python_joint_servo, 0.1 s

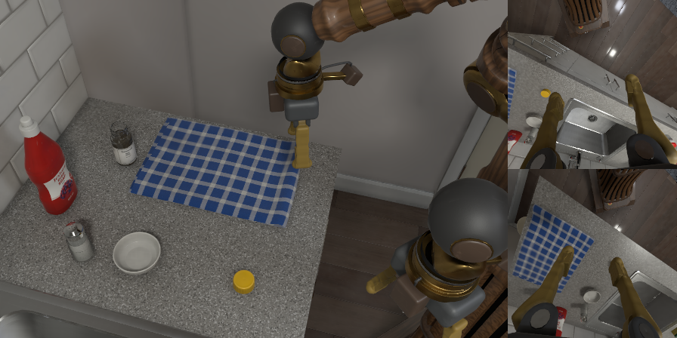R joints 156 -16 -34 114 30 -62 -18, 371 -337 219, -8 5 -100, 46 89 1, 60. L joints 148 -7 41 88 -18 -64 47, 430 -15 235, 0 0 -100, 0 100 0, 100. Torso joints 438. Camera 723 97 789, -34 -56 -76, -86 50 2
right.servo_j([2.721, -0.274, -0.600, 1.991, 0.528, -1.083, -0.315])
right.gripper.move(0.060)
left.servo_j([2.587, -0.121, 0.712, 1.531, -0.317, -1.115, 0.817])
left.gripper.move(0.100)
torso.move(0.438)

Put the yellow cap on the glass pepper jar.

right.servo_j([2.598, -0.245, -0.590, 1.880, 0.646, -1.146, 0.184])
left.servo_j([2.587, -0.121, 0.712, 1.529, -0.316, -1.119, 0.817])
torso.move(0.437)
